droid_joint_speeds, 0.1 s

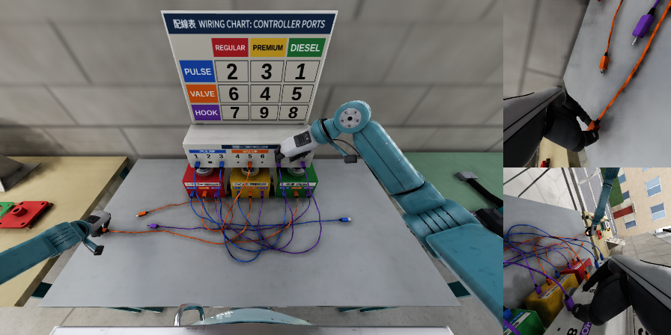R joints 52 29 -35 99 74 -81 -63, 515 -110 290, 43 8 -90, -17 98 0, 16, tips 15 25 124, 15 69 125, 7 43 74. L joints 3 67 -33 84 13 -30 39, 396 577 27, 0 42 -91, -100 2 1, 0, tips 15 -37 123, 17 -60 125, 6 -44 66. Torso joints 406. Base. Head 0 46. Camera 120 1 663, 69 0 -72, 0 -100 0

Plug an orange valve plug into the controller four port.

[-0.40, 0.46, 0.24, 0.66, -0.28, 0.13, 0.69, 0.83, 0.000, 0.000, 0.000, 0.000, 0.000, 0.000, 0.000, 0.000, 0.000, 0.05, 0.57, -0.08, 0.76, 0.49, -0.21, -0.26, 1.00, -0.001, 0.030, 0.010, -0.009, -0.031, 0.009, 0.000, 0.000, -0.009, 0.000, 0.000, 0.000, 0.00, 0.00, 0.00]
